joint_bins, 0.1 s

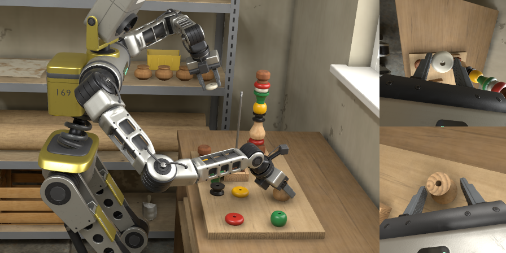R joints 46 33 -47 77 -121 50 -9, 624 -158 62, 57 42 -71, 59 -81 0, 70. L joints 110 51 -92 128 -95 102 -18, 395 216 270, 34 24 -91, 94 -7 34, 44. Torso joints 366. Base. Camera 311 -1813 921, 1 93 -37, 100 1 5

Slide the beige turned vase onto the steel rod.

127 127 128 126 128 126 127 163 128 128 128 128 128 128 128 80 128 128 128 128
